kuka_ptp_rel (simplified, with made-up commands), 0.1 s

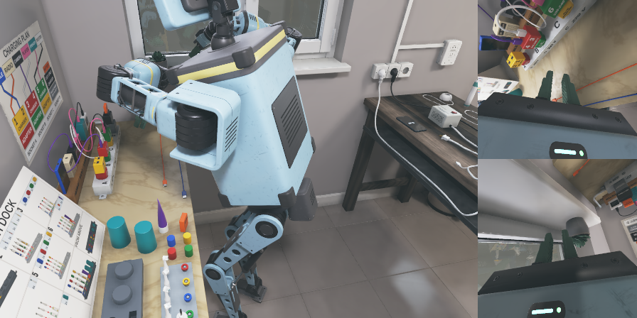R joints 127 98 -87 136 -105 71 -138, 424 -421 1126, 70 0 -72, 1 100 1, 19. L joints 115 -12 -107 75 -96 104 66, 463 -32 951, 19 51 -84, -27 -79 -55, 19. Torso joints 454. Base. Camera -304 855 1580, 30 -76 -58, -93 -38 2

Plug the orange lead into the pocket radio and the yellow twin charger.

R: PTP_REL {A1 -0.04, A2 -0.07, A3 -0.05, A4 0.03, A5 -0.08, A6 0.01, A7 0.09}
L: PTP_REL {A1 -0.49, A2 0.82, A3 0.81, A4 1.19, A5 4.03, A6 -0.20, A7 -7.14}
